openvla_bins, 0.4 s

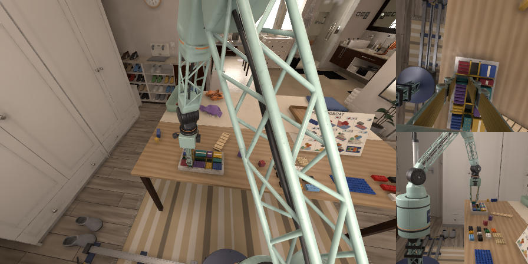R -48 168 841, 0 74 67, 13 -66 74, 39. Base. Camera 783, 0 -74 -67

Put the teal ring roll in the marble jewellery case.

128 139 138 128 128 128 43 128 128 128
